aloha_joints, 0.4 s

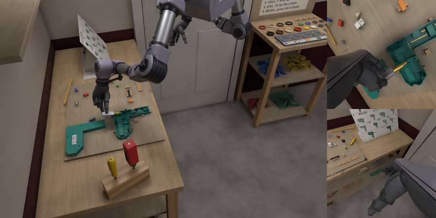R joints -29 1 136 -157 91 -165, 222 -64 1048, -37 43 -82, 92 6 -39, 96, tips 15 -12 123, 26 105 124, 5 106 125, -16 106 122, -40 102 103. L joints -30 49 107 24 -81 -11, 206 576 966, -58 55 -60, -65 13 74, 13, tips 15 -32 124, 22 -60 125, 5 -60 125, -12 -42 56, -28 -40 51. Torso joints 730. Base. Camera -619 1124 1846, 47 -56 -68, -79 -61 -4
[-0.524, 0.862, 1.864, 0.419, -1.417, -0.184, 0.13, 0.015, -0.032, 0.124, 0.022, -0.060, 0.125, 0.005, -0.060, 0.125, -0.012, -0.042, 0.056, -0.028, -0.040, 0.051, -0.503, 0.022, 2.377, -2.735, 1.583, -2.884, 1.00, 0.015, -0.012, 0.123, 0.026, 0.105, 0.124, 0.005, 0.106, 0.125, -0.016, 0.106, 0.122, -0.040, 0.102, 0.103, 0.730, 0.000, 0.000, 0.000]

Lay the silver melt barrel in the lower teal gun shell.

[-0.490, 0.890, 1.818, 0.670, -1.513, -0.707, 0.00, 0.017, -0.048, 0.119, 0.021, -0.052, 0.122, 0.005, -0.052, 0.122, -0.012, -0.042, 0.056, -0.027, -0.040, 0.051, -0.502, 0.023, 2.376, -2.734, 1.583, -2.883, 1.00, 0.015, -0.012, 0.123, 0.026, 0.105, 0.124, 0.005, 0.106, 0.125, -0.016, 0.106, 0.122, -0.040, 0.102, 0.103, 0.730, 0.000, 0.000, 0.000]
